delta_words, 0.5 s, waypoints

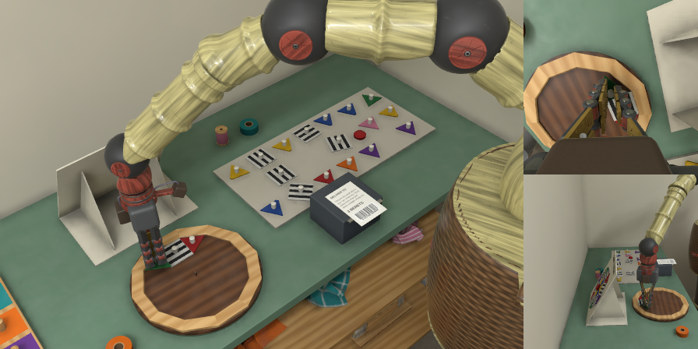R -274 1013 851, 1 100 0, -35 0 94, 11. Camera 1066, -3 68 73, 100 5 0

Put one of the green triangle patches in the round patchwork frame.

R left 3 down 12 away 7 ccw 1 open 13
